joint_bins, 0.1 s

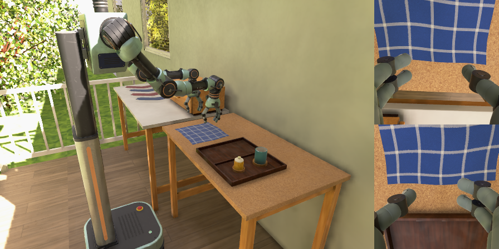R joints 34 -11 56 -1 -92 6, 579 -109 128, -4 14 -99, 100 0 -4, 51, tips 0 -34 145, 12 33 147, -12 33 147. L joints 34 -11 56 -1 -91 6, 580 107 128, -4 -14 -99, -100 0 4, 63, tips 0 41 145, 12 -39 146, -12 -39 147. Torso joints 884. Base. Camera -135 -1265 677, 40 83 -39, 90 -44 -2

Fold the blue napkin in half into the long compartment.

127 128 132 128 125 128 102 128 128 128 128 128 128 128 128 128 127 127 131 127 125 128 128 128 128 128 128 128 128 128 128 128 121 128 128 128
